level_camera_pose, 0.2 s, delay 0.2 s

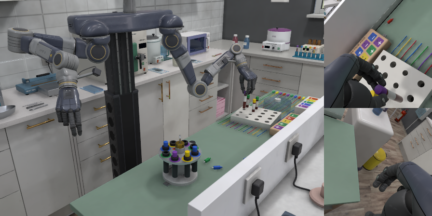R -300 430 896, 0 100 0, 23 0 -97, 45, tips 15 17 124, 24 77 125, 7 77 126, -10 40 66, -21 39 60. L 445 524 1503, 0 100 0, -52 0 86, 10, tips 15 -35 124, 24 -60 125, 7 -60 125, -10 -40 63, -21 -40 56. Base. Camera 677, -1 38 93, 100 2 0
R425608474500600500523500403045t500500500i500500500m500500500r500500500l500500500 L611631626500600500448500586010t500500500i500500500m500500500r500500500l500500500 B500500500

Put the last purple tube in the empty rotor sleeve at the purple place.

R425608474500600500523500403046 L603627601500600500448500586000t501492498i499504499m500505498r500500496l500500497
